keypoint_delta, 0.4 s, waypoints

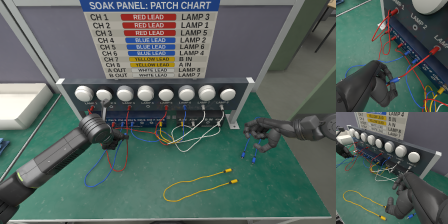R 276 456 280, -46 86 -20, -31 6 95, 12, tips 17 28 107, 17 67 108, 6 43 74, -10 40 66, -22 39 60. L -189 583 379, 61 75 26, 79 -55 -26, 1, tips 18 -35 105, 19 -56 107, 6 -45 63, -10 -42 56, -22 -41 51. Base. Head 0 47. Camera 1485, 0 73 68, 100 0 0

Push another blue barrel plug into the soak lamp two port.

R500500500501501500501500500t500500500i500500500m500500499r500500499l500500499 L420499536521453541534456531t502484491i503515490m500501501r500500500l501501501 B500499500
